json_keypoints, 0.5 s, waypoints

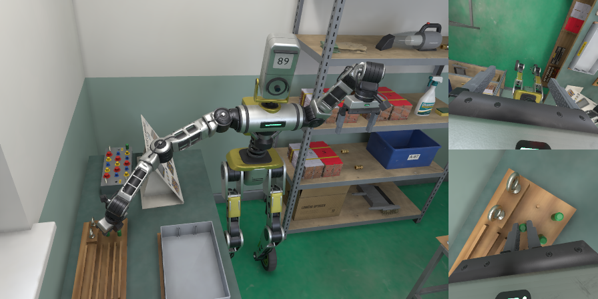R 310 -727 44, -31 -31 -90, -71 71 0, 15. L 437 160 545, 0 0 -100, 0 -100 0, 110. Base. Camera 1326 -538 1109, -80 21 -56, 21 97 7
{"right": {"points": [347.1, -690.4, 151.8, 322.4, -740.0, 43.9, 297.3, -714.9, 43.9]}, "left": {"points": [437.5, 160.1, 665.5, 437.4, 95.2, 545.4, 437.5, 225.2, 545.5]}, "base": [0.0, 0.0, 0.000]}

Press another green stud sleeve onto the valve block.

{"right": {"points": [274.7, -693.3, 195.6, 243.1, -737.1, 88.0, 229.3, -722.1, 87.8]}, "left": {"points": [437.2, 160.3, 665.6, 437.2, 95.4, 545.6, 437.2, 225.4, 545.6]}, "base": [-0.1, -0.1, 0.000]}
